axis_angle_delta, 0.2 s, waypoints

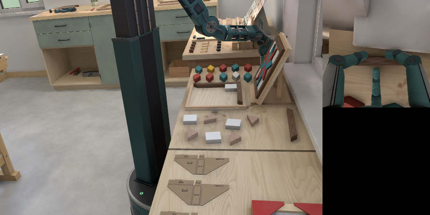R 409 451 40, 35 19 -92, 0 -98 -20, 44, tips 0 -30 152, 26 15 153, -26 15 153. Base. Camera 839 -1175 635, -54 73 -43, 83 55 -11

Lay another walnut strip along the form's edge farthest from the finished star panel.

position: -0.2 -0.1 -1.2; gripper: 4.4; thumb: 0.0 0.1 0.0; index: 0.0 0.1 -0.1; middle: -0.1 0.0 0.0
base: 0.0 0.0 0.0
